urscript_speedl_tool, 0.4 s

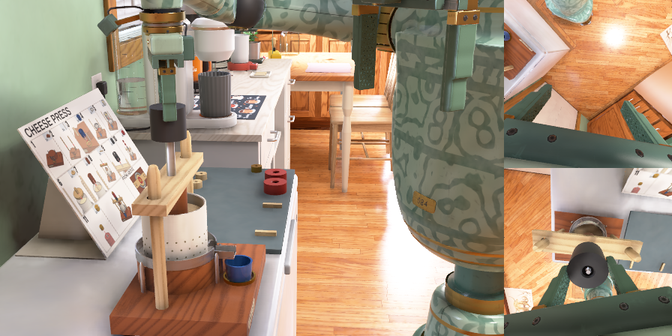R -137 210 965, 0 100 1, -22 -1 98, 57. L 142 107 575, 0 100 0, 48 0 -88, 110. Base. Camera 1375, 0 31 95, 100 1 0

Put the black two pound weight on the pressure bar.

speedl(in_tool([0.002, 0.000, 0.104, 0.00, 0.00, 0.00]), a=5) # right
rq_move(147) # right
speedl(in_tool([0.000, 0.000, 0.000, 0.00, 0.00, 0.00]), a=5) # left
rq_move(0) # left
set_base([0.000, 0.000, 0.000])
